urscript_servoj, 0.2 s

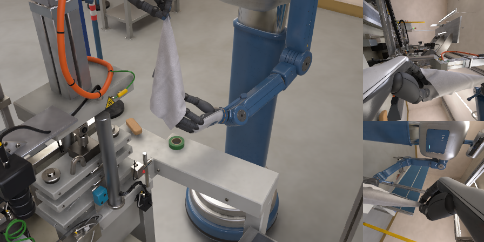R joints 73 22 -51 76 130 -91 -131, 727 61 543, 12 86 -50, -99 16 4, 0, tips 22 67 173, 31 81 179, 6 66 175, -18 70 173, -39 73 155. L joints -3 4 -7 90 149 -32 -25, 706 99 222, 34 -76 56, -94 -33 11, 11, tips 21 -50 177, 30 -82 178, 6 -83 178, -18 -82 173, -39 -86 155. Torso joints 881. Camera 1650 828 1087, -62 -47 -63, -60 80 -1
servoj([1.2685, 0.3805, -0.8873, 1.3287, 2.2656, -1.5910, -2.2950]) # right
rq_move(255) # right
set_thumb([0.022, 0.067, 0.173]) # right
set_index([0.031, 0.081, 0.179]) # right
set_middle([0.006, 0.066, 0.175]) # right
set_ring([-0.018, 0.070, 0.173]) # right
set_little([-0.039, 0.073, 0.155]) # right
servoj([-0.0571, 0.0726, -0.1265, 1.5631, 2.6082, -0.5649, -0.4430]) # left
rq_move(234) # left
set_thumb([0.021, -0.050, 0.177]) # left
set_index([0.030, -0.082, 0.178]) # left
set_middle([0.006, -0.083, 0.178]) # left
set_ring([-0.018, -0.082, 0.173]) # left
set_little([-0.039, -0.086, 0.155]) # left
set_torso([0.881])

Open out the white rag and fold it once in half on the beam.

set_thumb([0.026, 0.090, 0.162]) # right
set_index([0.029, 0.061, 0.171]) # right
set_middle([0.006, 0.062, 0.173]) # right
rq_move(255) # left
set_thumb([0.022, -0.059, 0.173]) # left
set_index([0.029, -0.077, 0.176]) # left
set_middle([0.006, -0.079, 0.177]) # left
set_ring([-0.018, -0.079, 0.173]) # left
set_little([-0.039, -0.082, 0.155]) # left
